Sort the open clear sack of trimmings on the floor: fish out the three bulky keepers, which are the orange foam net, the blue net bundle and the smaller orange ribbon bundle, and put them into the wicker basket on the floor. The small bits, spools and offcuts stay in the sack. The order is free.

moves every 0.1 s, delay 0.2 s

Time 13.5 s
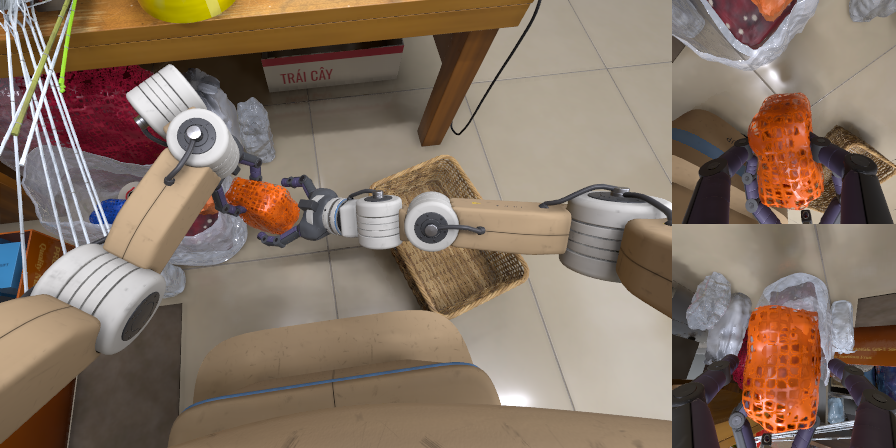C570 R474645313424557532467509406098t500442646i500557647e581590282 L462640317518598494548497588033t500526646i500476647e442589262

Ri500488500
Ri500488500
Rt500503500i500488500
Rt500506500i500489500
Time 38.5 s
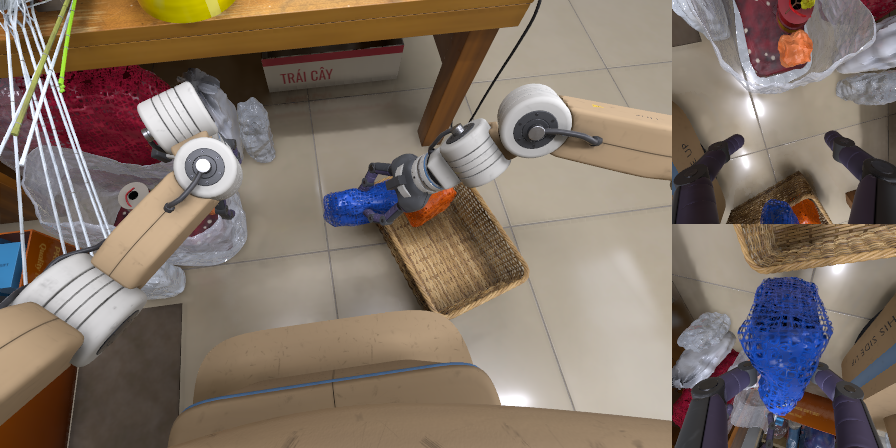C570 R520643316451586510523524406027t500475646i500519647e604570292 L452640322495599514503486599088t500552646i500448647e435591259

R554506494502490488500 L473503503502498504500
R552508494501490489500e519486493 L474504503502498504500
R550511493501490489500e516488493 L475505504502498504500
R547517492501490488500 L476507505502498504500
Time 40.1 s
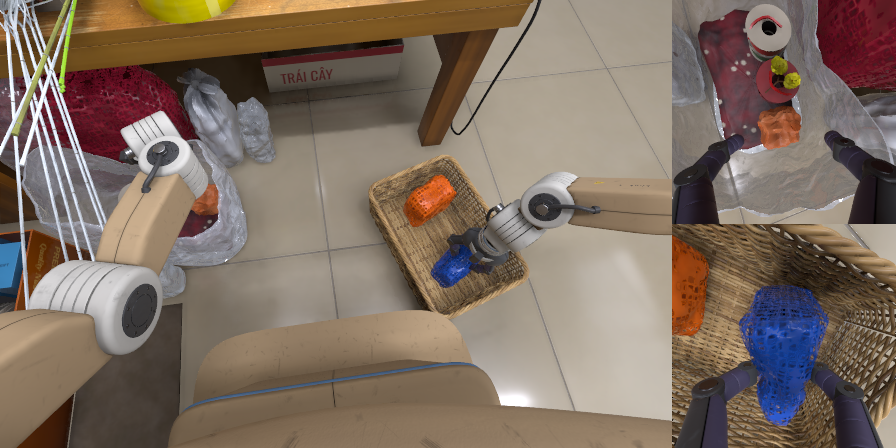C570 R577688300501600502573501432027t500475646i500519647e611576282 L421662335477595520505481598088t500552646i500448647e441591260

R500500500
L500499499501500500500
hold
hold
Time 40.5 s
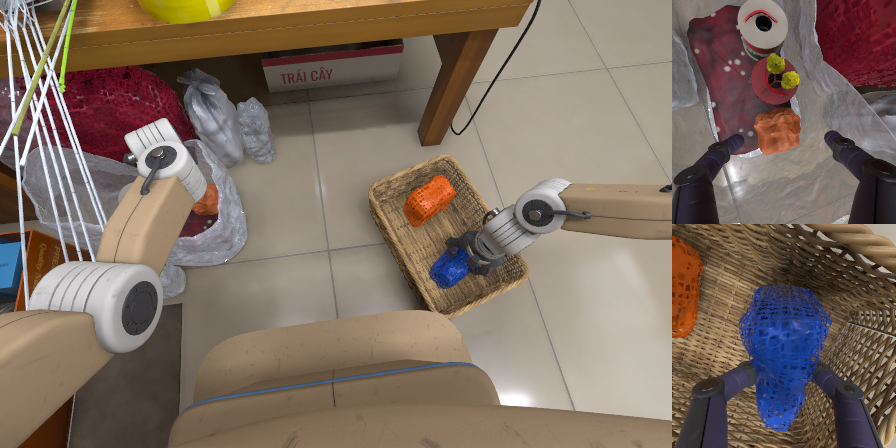C569 R574690297501600503572501431027t500475646i500519647e606577279 L418664334478595522508479598088t500552646i500448647e437590259

R500499499
hold
hold
R500499500
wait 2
Ri500499499 L499511500502504499500
Rt500494501i500507501 L497525500504507499500
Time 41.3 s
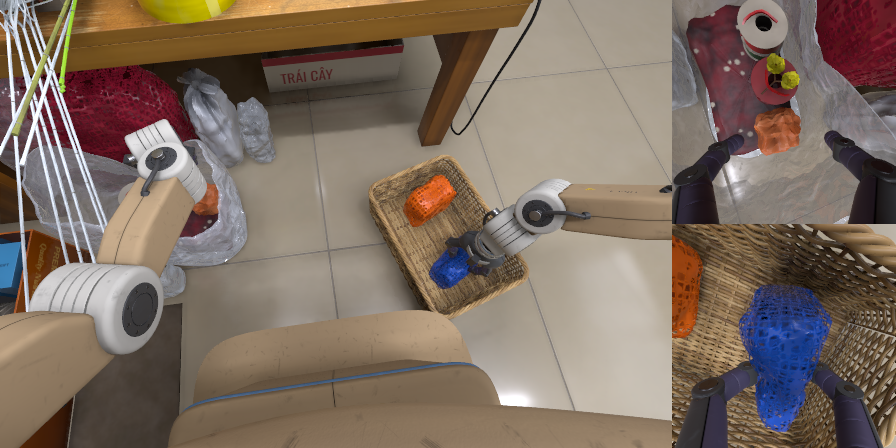C569 R574690297501600503572501431027t500475646i500519647e606577278 L418664334478595522508479597088t500552646i500448647e437590258

Rt500482501i500523501 L497530499505507499500
Rt500474500i500531500 L498528500505506499500
Rt500477498i500529498 L498524501503505499500
Rt500487498i500523497 L498518501502503499500
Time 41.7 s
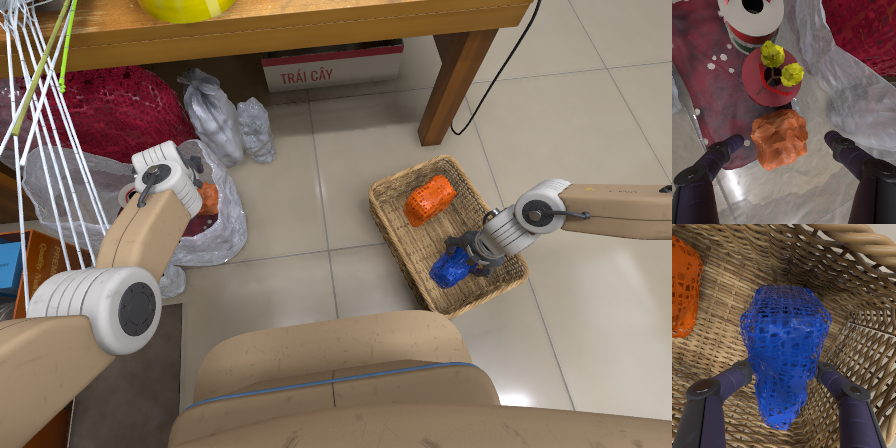C570 R577691300501600503573501432051t500463648i500531648e609578282 L420676336481594528515474596088t500552646i500448647e440592259

Rt500496499i500509499 L499510500
Ri500501500
hold
Ri500497500 Lt500491500i500506500
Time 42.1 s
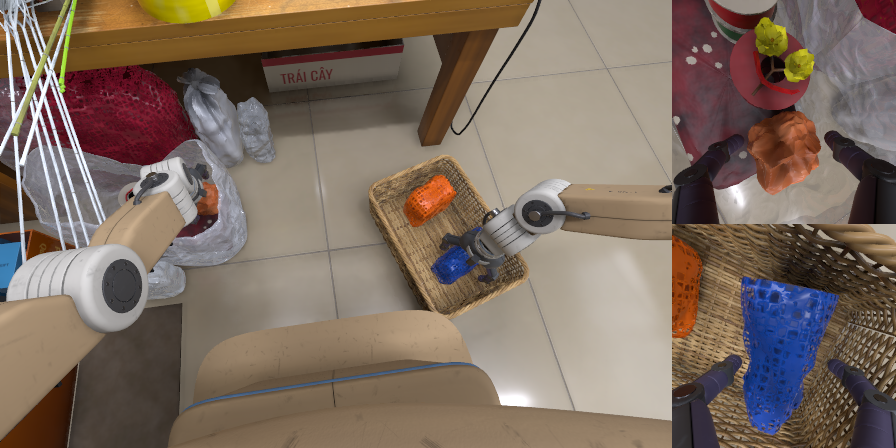C570 R577691300501600503573501432094t500446646i500556646e609578282 L420683336483593531518472594088t500552646i500448647e437588264

Lt500485500i500512500
Li500512500
Lt500494500i500512500
Li500512500
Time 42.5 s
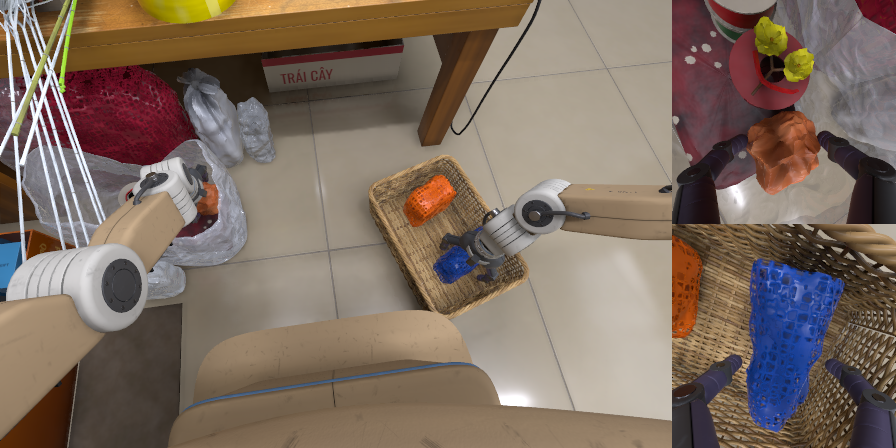C570 R577691300501600503573501432091t500446646i500553646e609578282 L420683336483593531518472594069t500541646i500456647e437588264

Lt500490500i500512500
Lt500496499i500504499
Lt500489498i500512497
Lt500485497i500520495
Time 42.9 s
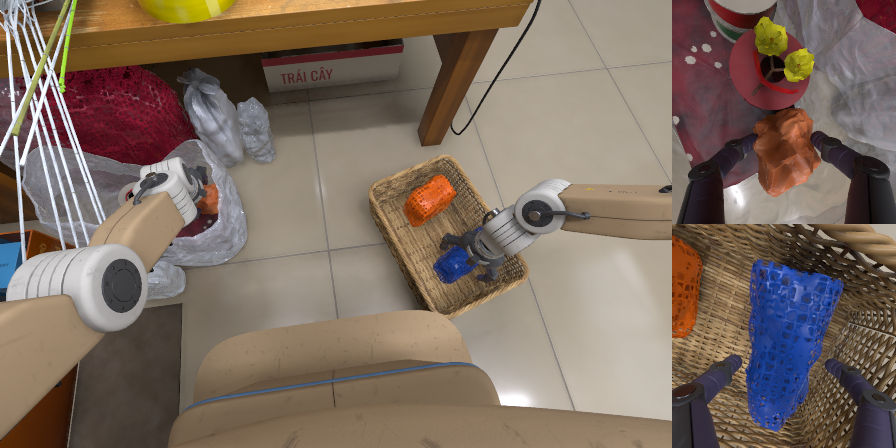C570 R577691300501600503573501432091t500446646i500553646e609578282 L420683336483593531518472594051t500535646i500467647e437588264

Li500520495
Lt500487498i500517496
Lt500492499i500509499
Lt500496500i500504500
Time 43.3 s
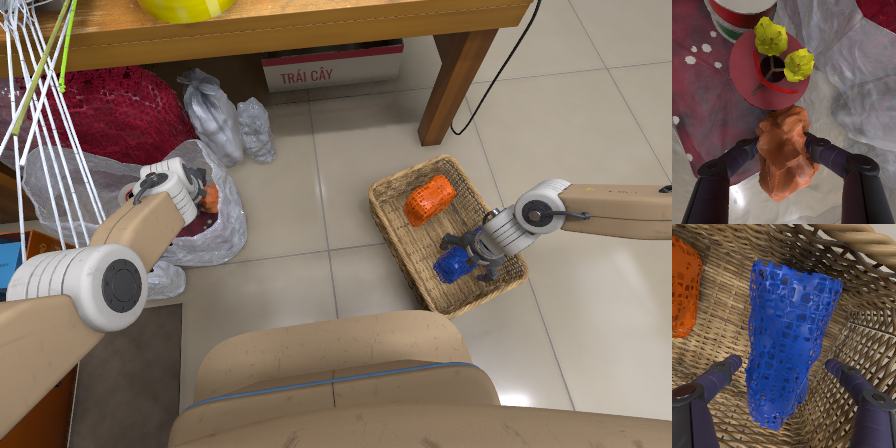C570 R577691300501600503573501432091t500446646i500553646e609578282 L420683336483593531518472594027t500524644i500480644e437588264

Li500501501
Lt500499501i500501501
Li500500501
Lt500499500
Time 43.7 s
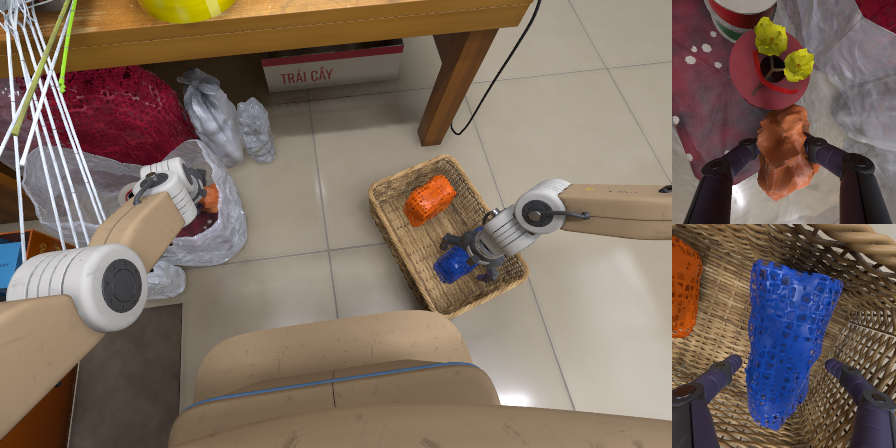C570 R577691300501600503573501432091t500446646i500553646e609578282 L420683336483593531518472594023t500521645i500482645e437588264

Li500501500
L500497498
Lt500498500i500501500
hold
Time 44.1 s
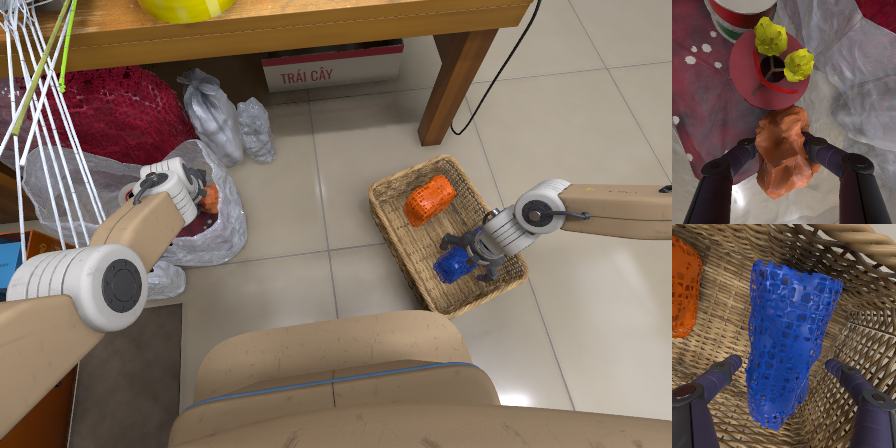C570 R577691300501600503573501432091t500446646i500553646e609578282 L420683336483593531518472594026t500522646i500479647e437588264

Lt500499500
hold
R500496499 L501497498
R498484498499501501500 L502489495
R494469498499502503500 L504480492499501501500
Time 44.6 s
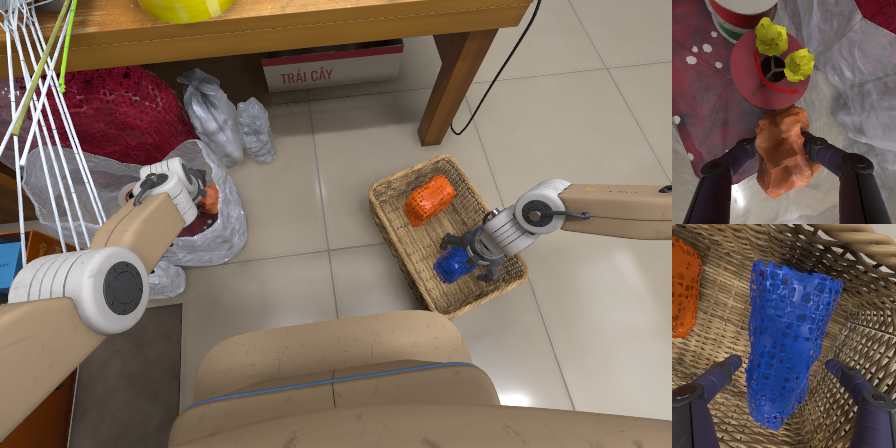C570 R577691300501600503573501432091t500446646i500553646e609578282 L420682336483593531518472594028t500523646i500478647e437589263

R487459499498505506500 L505473487497503502500i500501500e505515476
R479455500497508509500 L505469483495505503500e500514477
R472458502495510512500 L505466479494506503500i500502499
R467466504494511514500e503488507 L505464478493507503500
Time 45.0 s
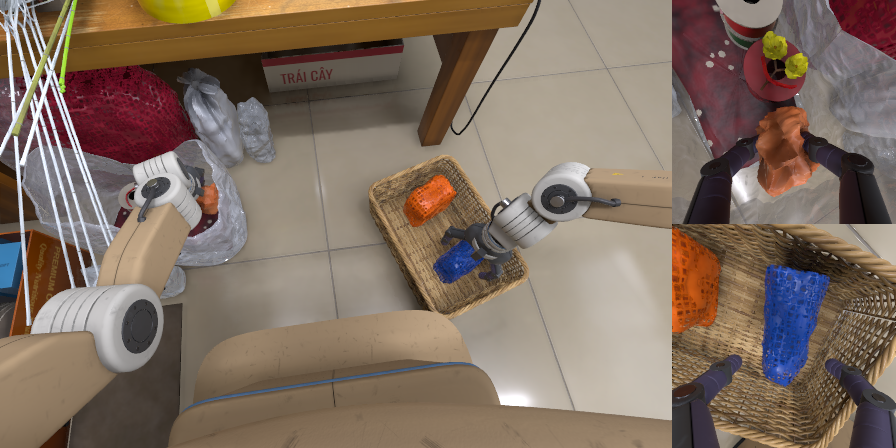C569 R570677297495600501568504427091t500446646i500553646e611572279 L419673331482594529522475594029t500523646i500478647e436594253

R463471508493512515500 L505462477492508503500
R461474510492511514500 L506463478491508502500
R460476511492511514500 L509462481491507500500
R458477511492511514500 L513462486492505498500
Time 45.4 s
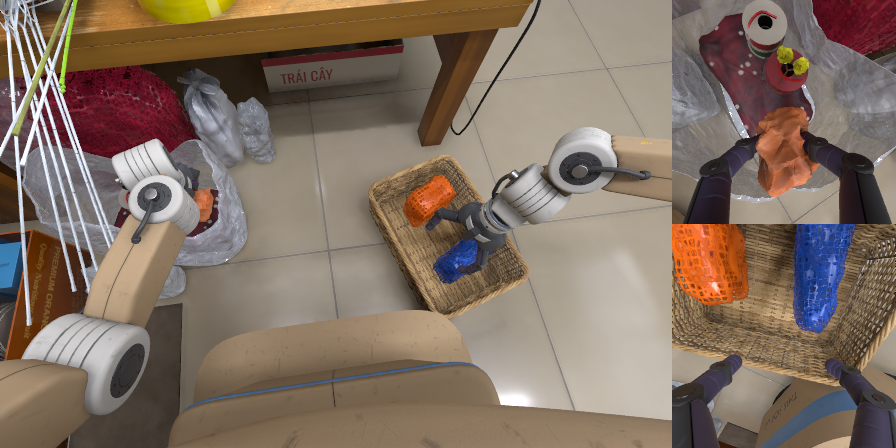C569 R555663299475597495554510416091t500446646i500553646e614566281 L421658322481596522533485593029t500523646i500478647e432598245

R459479512491511514500 L520468495494501494500
R457479513491510514500 L527474504497497490500
R457480513490510513500 L532481507499494488500
R455479514490510513500 L535487505501492487500
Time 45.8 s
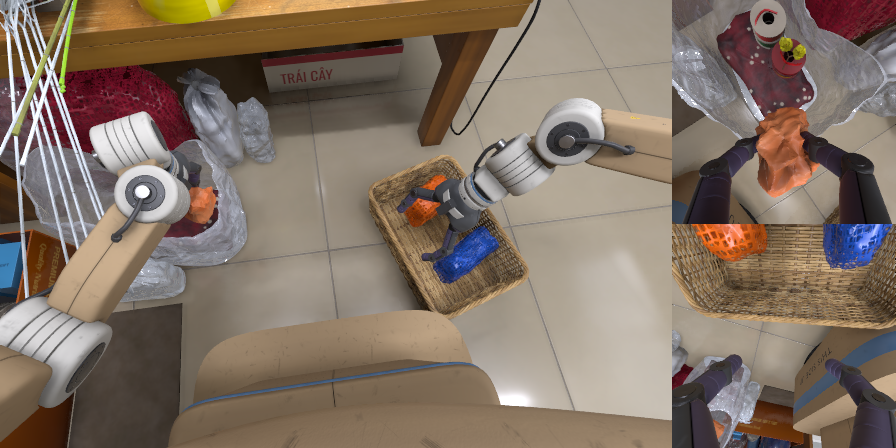C569 R537654304455588489537508408091t500446646i500553646e610567284 L429644317487598515538491592029t500523646i500478647e421596248

R455479514489510513500 L537492499501492487500
R454480513489509513500 L539493494501492488500
R455481513489508512500 L538495491500493489500
R456482513489508512500 L536496490500494489500
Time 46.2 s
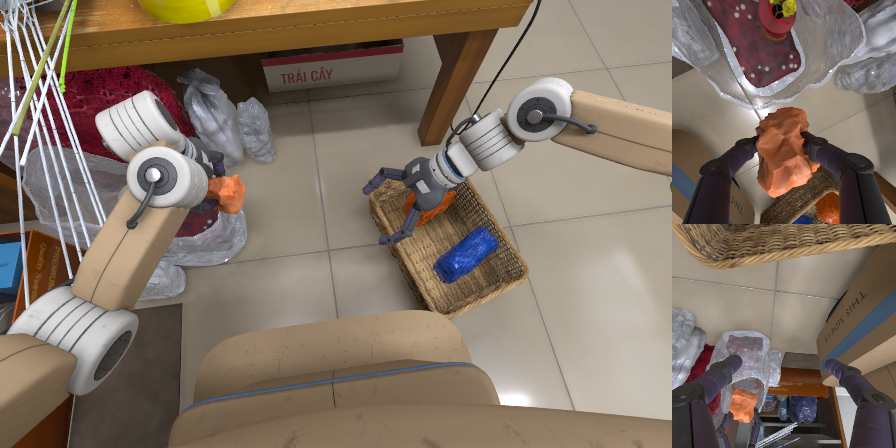C569 R516645310437576483523498403091t500446646i500553646e601570288 L445640319504599515525484596029t500523646i500478647e428595251

R457482512489508512500 L534496490500494490500
R463484510490507510500 L529497492500495492500
R467486509491505509500 L525498494500495492500
R474489507493504507500 L521498496500496493500
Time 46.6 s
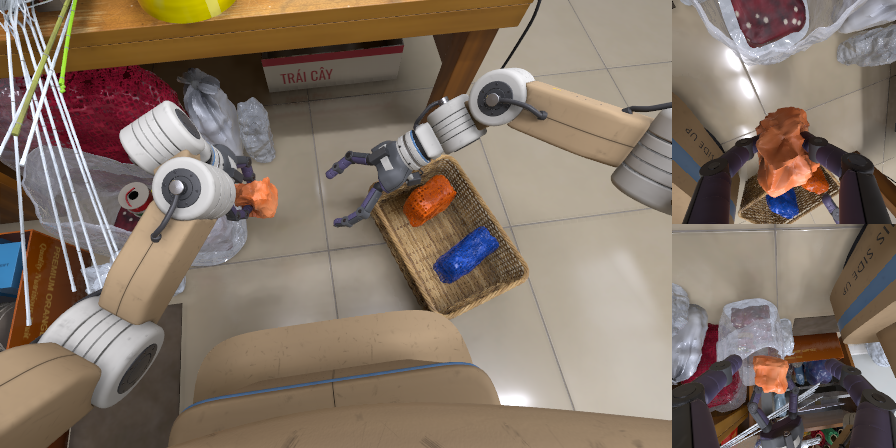C569 R499638315424562480514486402091t500446646i500553646e588573292 L459639315516597517514481597029t500523646i500478647e436597248

R485493504496502504500 L512498497
R495496501499501501500
hold
hold
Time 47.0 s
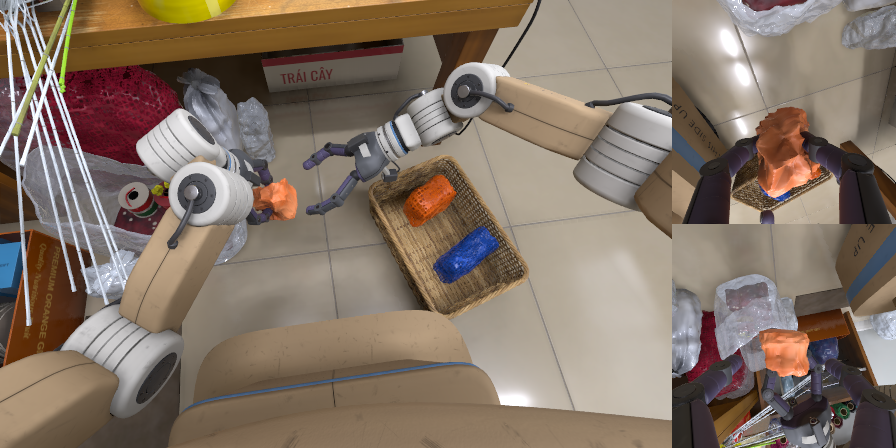C569 R488634318417551478511476404091t500446646i500553646e578573294 L468639313524596518507480598029t500523646i500478647e442597246

hold
hold
L500499500
L500499501
hold
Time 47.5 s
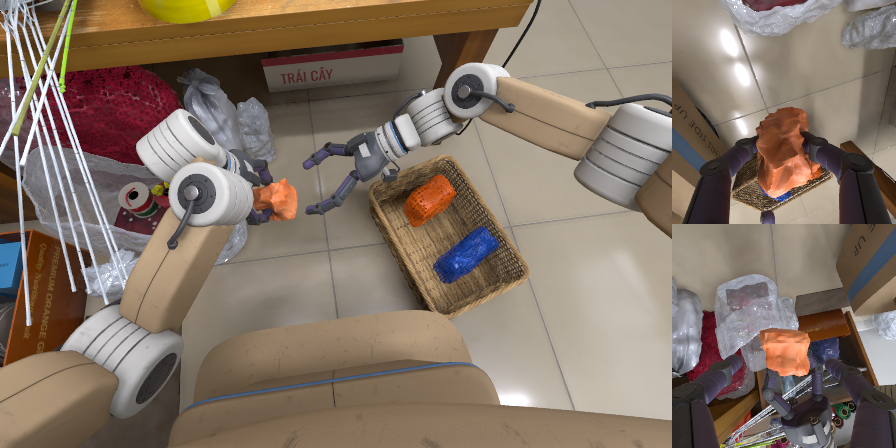C569 R488634318417552479510476403091t500446646i500553646e578573294 L468639313524596517507480598029t500523646i500478647e442597246

hold
hold
R490504496498501499500
R479509492497502498500
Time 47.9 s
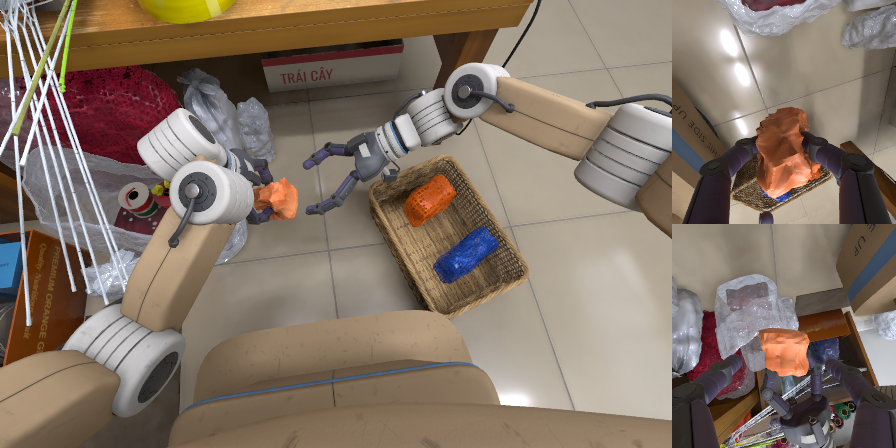C569 R488634318417552479510476403091t500446646i500553646e578573294 L468639314524596517507480598029t500523646i500478647e442597246

R477510492498502498500
R480510493499501499500
R483509494
R487506496
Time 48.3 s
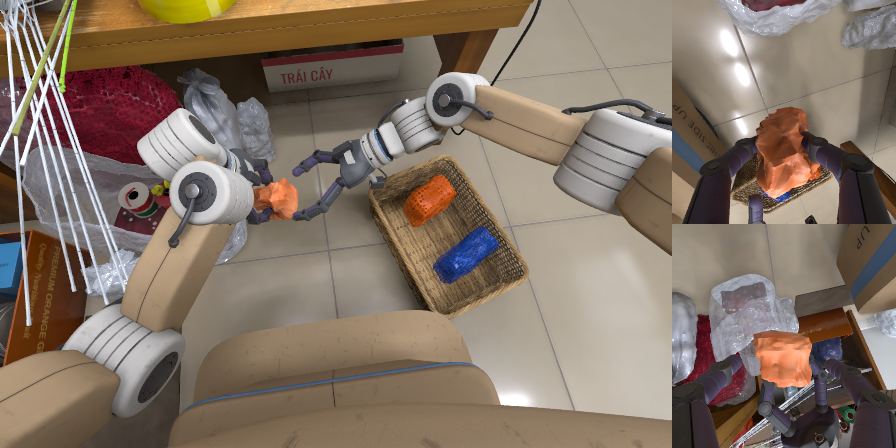C569 R483637316418552478508473404091t500446646i500553646e572575293 L468639314524596517507480598029t500523646i500478647e442597246

R494502498
hold
R500499499
Rt500505500i500493500
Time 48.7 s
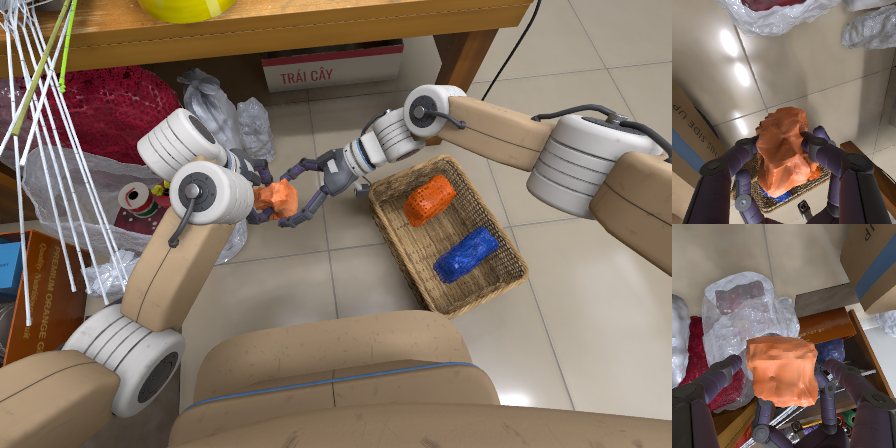C569 R476641314418552478508473404091t500446646i500553646e566575293 L468639314524596518507480598029t500523646i500478647e442597246

Rt500511500i500487500
R501498499i500487500
Rt500508500i500487500
Rt500505500i500488500
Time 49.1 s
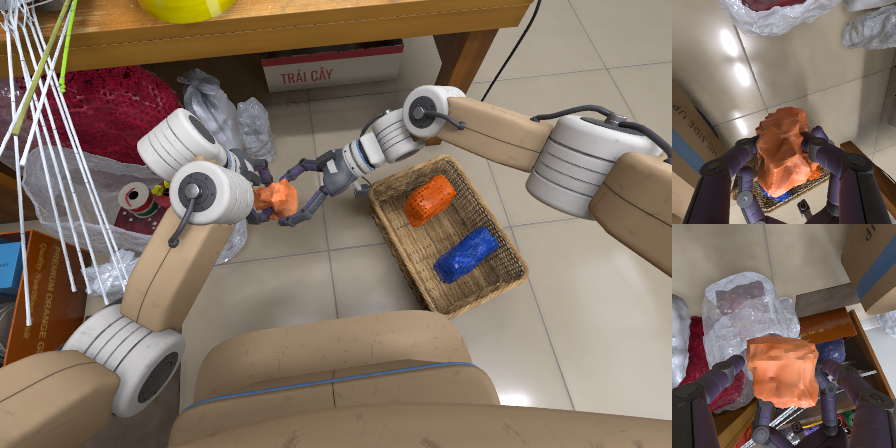C569 R476641314418553478508473404080t500451646i500547646e565575293 L468639314524596518507480598029t500523646i500478647e442597246

Rt500505500i500488500
Rt500510500i500495500
Rt500512500i500495500
Rt500502500i500496500
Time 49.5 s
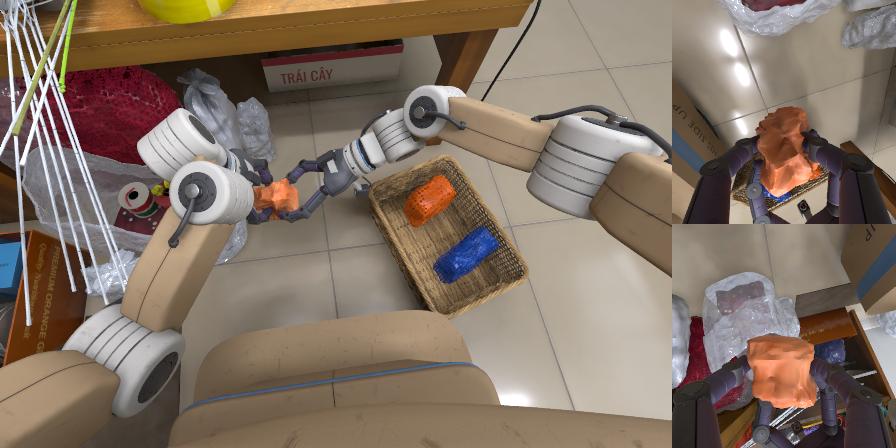C569 R476641314418553478508473404058t500459646i500534646e566575293 L468639314524596518507480598029t500523646i500478647e442597246

Rt500505499i500486498
Rt500511497i500478494
Rt500514497i500478494
Rt500512497i500483495
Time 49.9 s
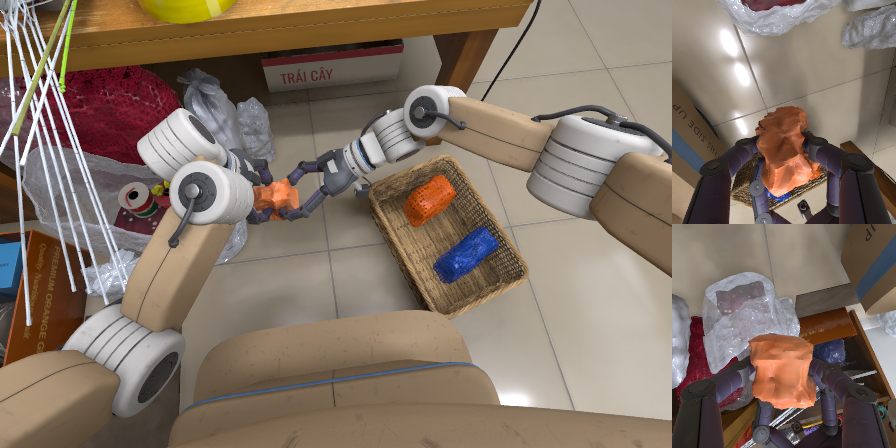C569 R476641314418553478508473404047t500465646i500529647e566575293 L468639314524596518507480598029t500523646i500478647e442597246

Rt500507499i500492499
Rt500504500i500497500
Rt500502501i500499501
Rt500501500i500499500
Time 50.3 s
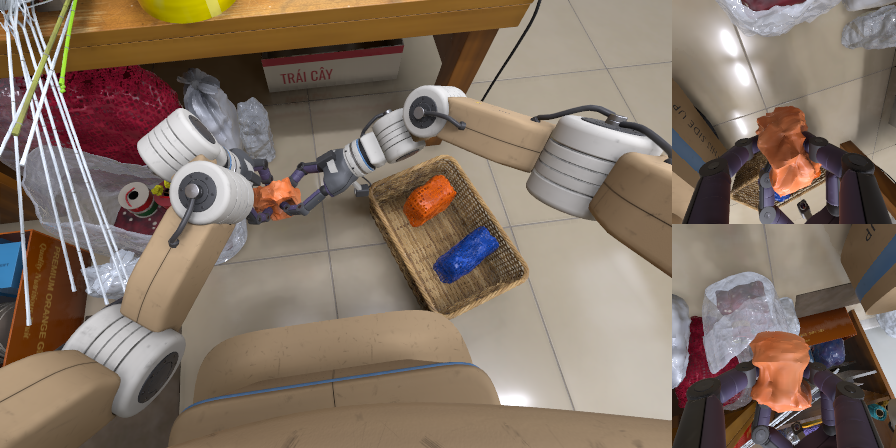C569 R476641314418553478508473404023t500475644i500514644e566575293 L468639314524596518507480598030t500523646i500477647e442597246

Ri500499500
Rt500502500i500499500
Rt500502500
Rt500501500i500498500
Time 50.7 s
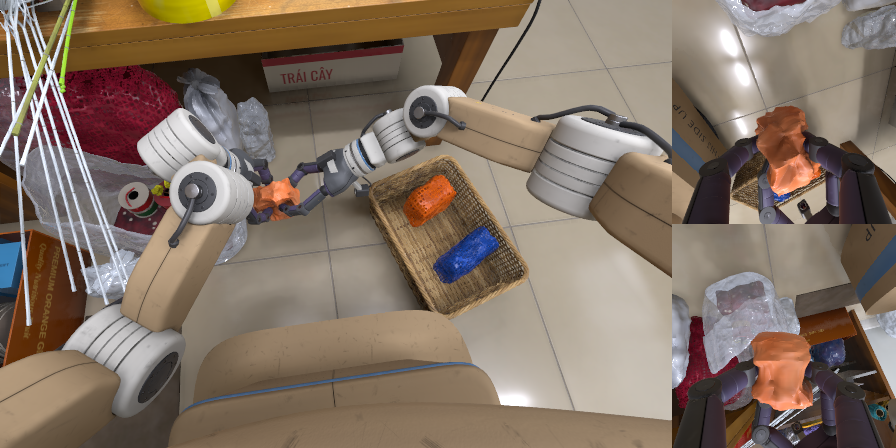C569 R476641314418553478508473404028t500473646i500518646e566575293 L468639314524596518507480598030t500523646i500477647e442597246

Ri500498500 Lt500504501i500497501
Ri500499500 Lt500518501i500482501
Lt500529500i500471500
Lt500526499i500473499
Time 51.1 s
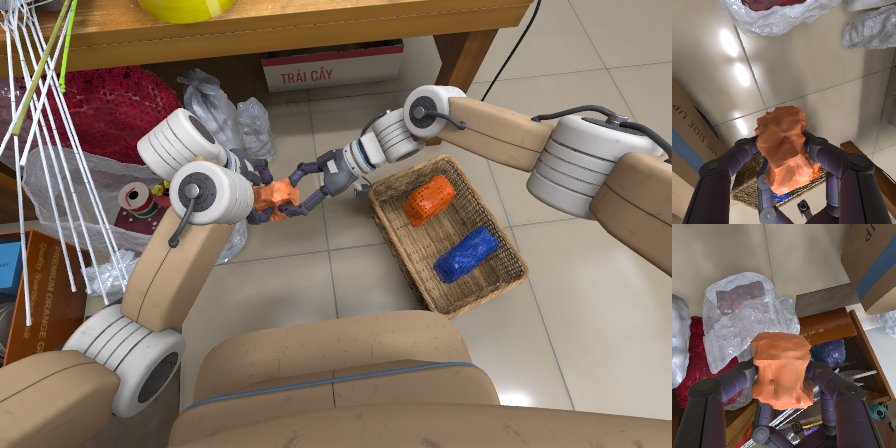C569 R476641314418553478508473404031t500472646i500520647e566575293 L468639314524596518507480598031t500524647i500476647e442597246

hold
Rt500501500
hold
hold
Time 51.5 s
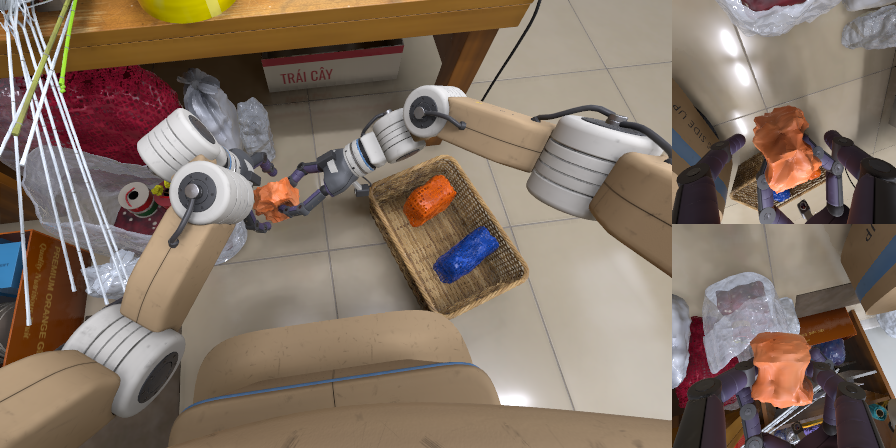C569 R476641314418553478508473404032t500472646i500520647e566575293 L468639314524596517507480598090t500554647i500447647e442597246

hold
R501498499
R510497501500501499500 L497495499
R521497503499501498500 L493491498
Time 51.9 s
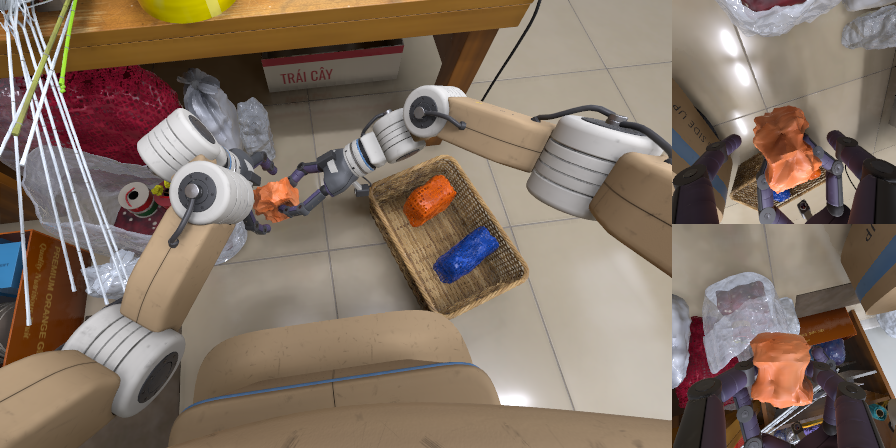C569 R476641314418553478508473404032t500471646i500520647e566575293 L468639314524596517507480598094t500555646i500445647e442597246

R533500503499501495500 L490489498
R542504502499502491500 L490488498
R548508501498502488500 L491489498
R549511500498503487500 L492490498
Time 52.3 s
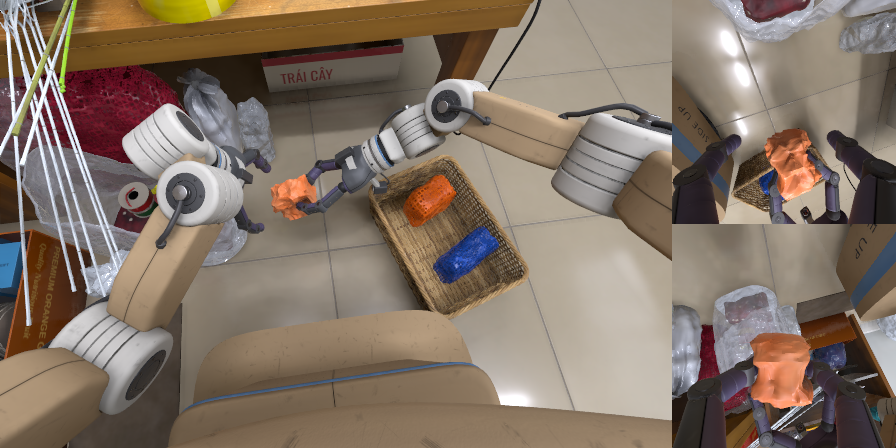C569 R487641316421557480504472404032t500471646i500520647e573575293 L465636313524596518507480598094t500555646i500445647e439597246

R550512500498503486500 L493491498
R551513499498504485500 L494493498
R550513500498504485500 L496495499
R550513499499504485500
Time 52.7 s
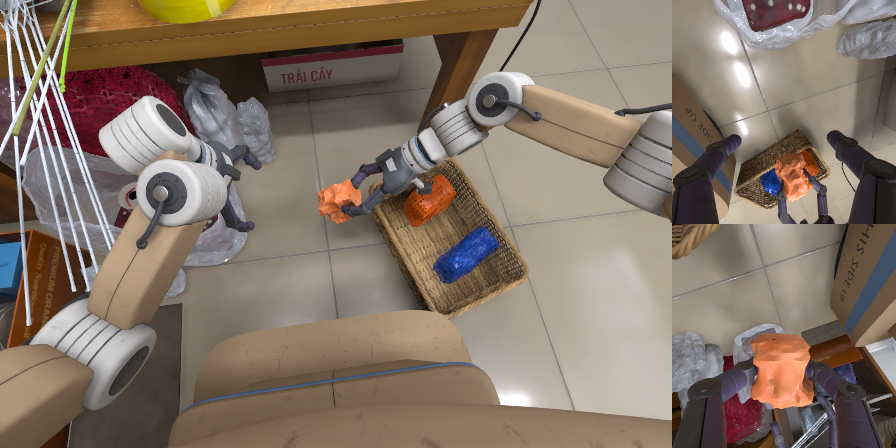C569 R508647317432571481493469405032t500471646i500520647e586574292 L462632313524596518507480598094t500555646i500445647e433597247

R550514500500505485500
R548515499500505485500
R547519497499505484500
R545524496499506484500
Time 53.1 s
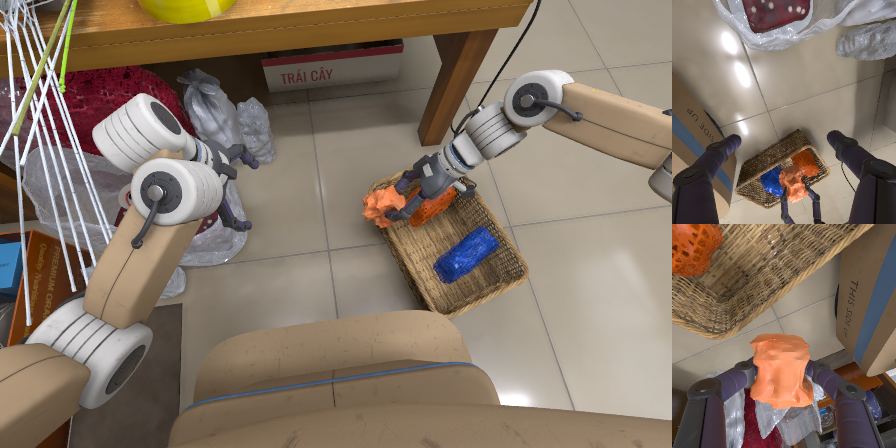C569 R530654317448584485480471406032t500471646i500520647e596571290 L461632313524596518507480598094t500555646i500445647e432597248

R539531494500506483500
R532536492501506483500
R524541491503506483500
R518545491504506484500
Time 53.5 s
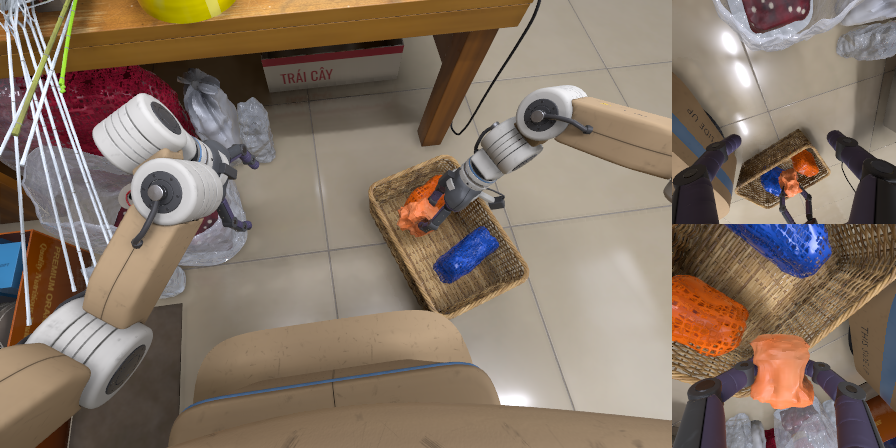C569 R549667315468594488466476409032t500471646i500520647e600571288 L461632313524596517507480598094t500555646i500445647e432597248

R511543492505506487500
R506539494506505489500
R503533495505503492500
R501527497504502496500
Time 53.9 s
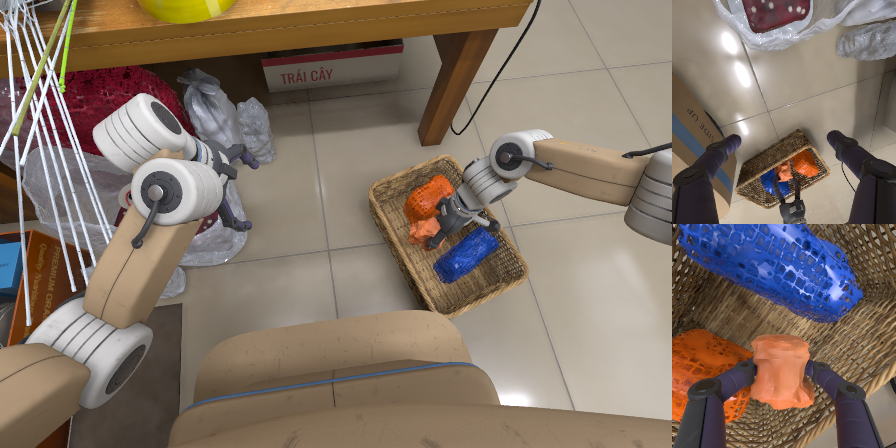C569 R557686312488599494454489412032t500471646i500520647e593579285 L461632313524596517507480598094t500555646i500445647e432597248

R499520499503501498500
R499513499
R500506499t500497500i500504500
Rt500486500i500519501
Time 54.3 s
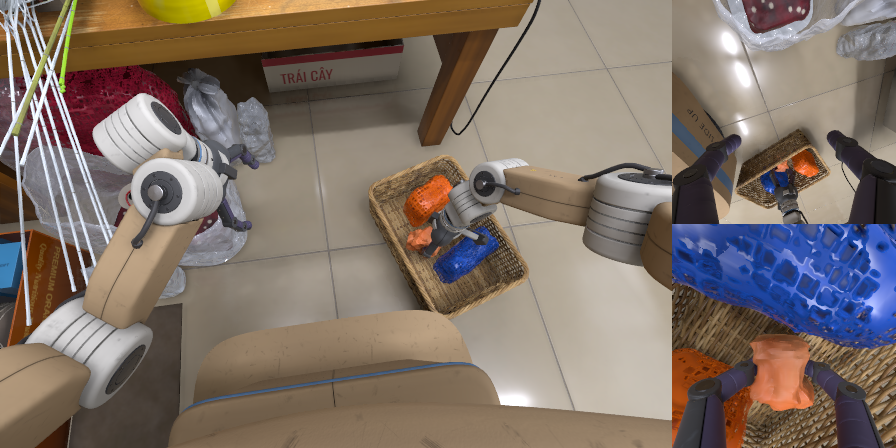C569 R558697311493600499452496413032t500471646i500520647e584585282 L461632313524596518507480598094t500555646i500445647e432597248

Rt500478500i500529500
Rt500479499i500528499
Rt500486499
Rt500495500i500508499
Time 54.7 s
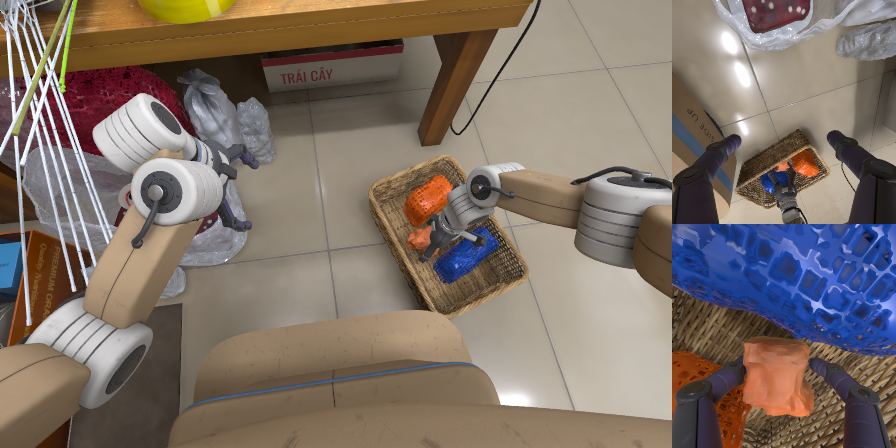C569 R558699311493600499452496413071t500454647i500541648e582586282 L461632313524596518507480598094t500555646i500445647e432597248

hold
Rt500501500
hold
hold
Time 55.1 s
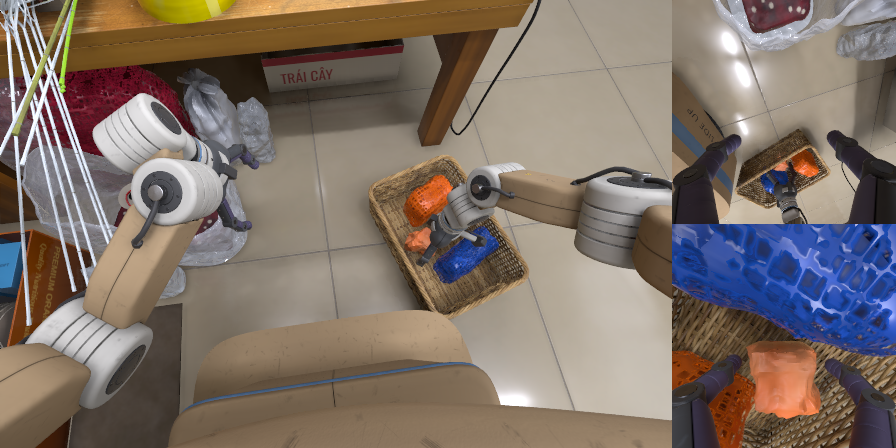C569 R558699311493600499452496413091t500446646i500553647e582586282 L461632313524596518507480598094t500555646i500445647e432597248

hold
hold
hold
R500497500
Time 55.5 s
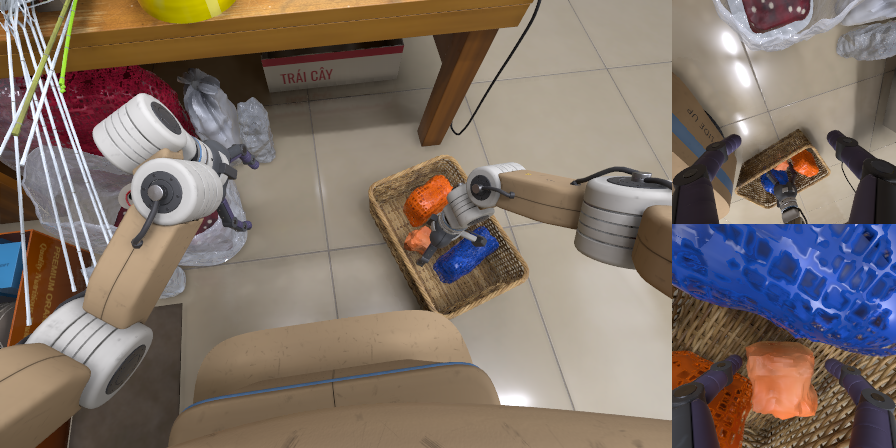C569 R558699311493600499452496413090t500446646i500553647e582586282 L461632313524596518507480598094t500555646i500445647e432597248

hold
hold
hold
hold
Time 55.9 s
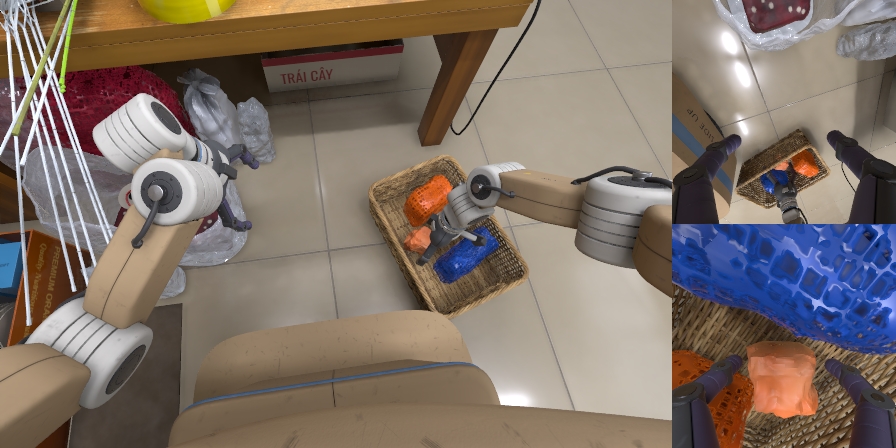C569 R558699311493600499452496413090t500446646i500553647e582586282 L461632313524596518507480598094t500555646i500445647e432597248

hold
R501485499
R501470499
R502460500
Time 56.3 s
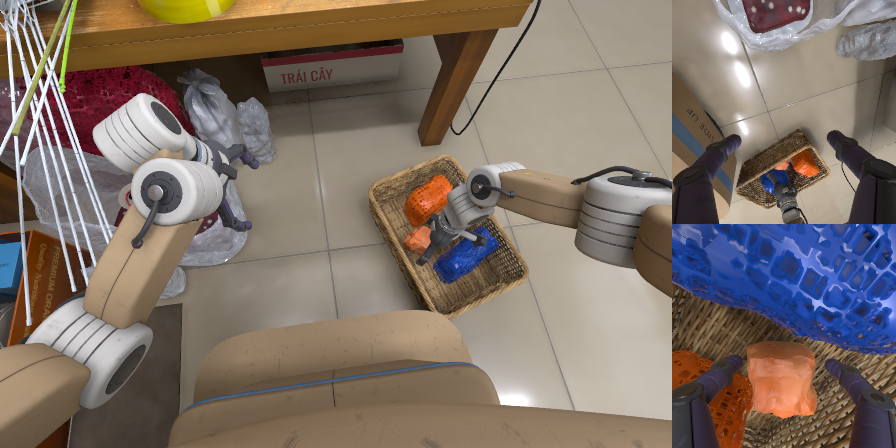C569 R557698311493600499452496413090t500446646i500553647e582586282 L461632313524596517507480598094t500555646i500445647e432597248

R503454500
R503451500e526478508
R503448500
R504449499
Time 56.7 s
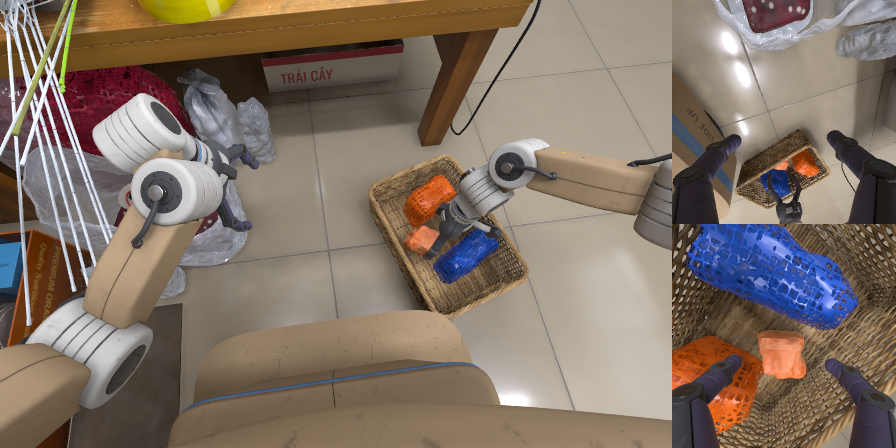C569 R558684311494600500451497413090t500446646i500553647e596579283 L461632313524596517507480598094t500555646i500445647e432597248

R503451500
R503456500
R502460500e507479509
R502467500e504478511
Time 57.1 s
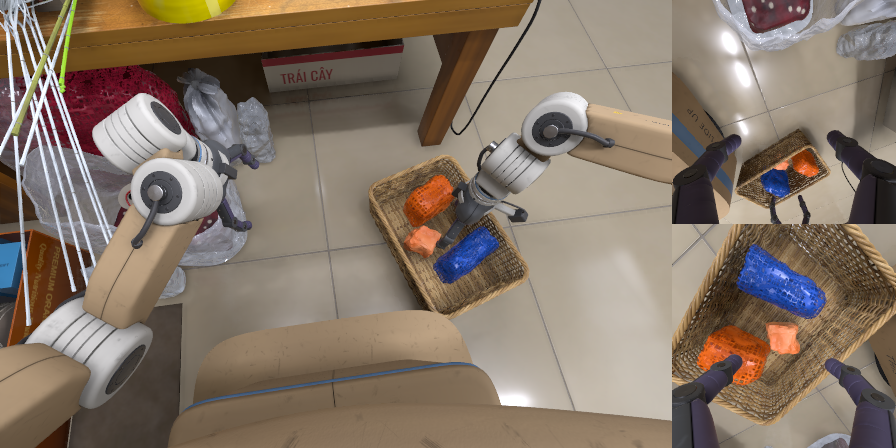C570 R563660314493600500452497412090t500446646i500553647e609571289 L464632314524596518506480598094t500555646i500445647e436598249

R502474500e502481510
R501484500e500489506
hold
hold
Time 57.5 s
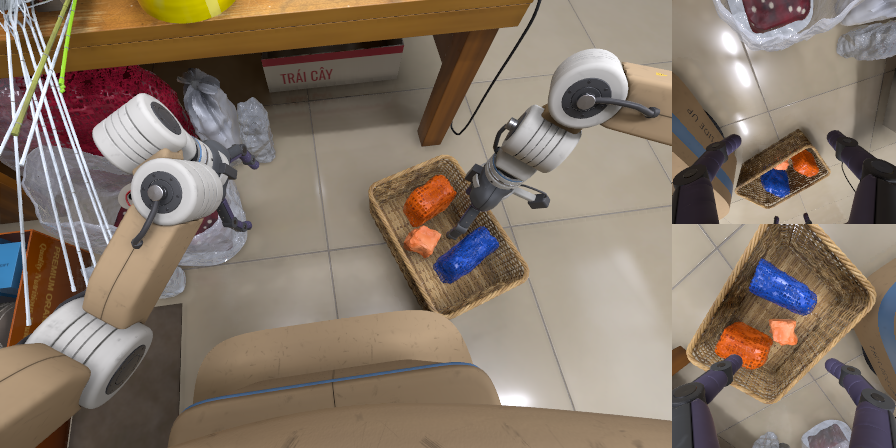C570 R564648314493600500452497412090t500446646i500553647e612562292 L464632314524596518506480598094t500555646i500445647e436598249

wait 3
R499498499
hold
R499499499
hold
hold
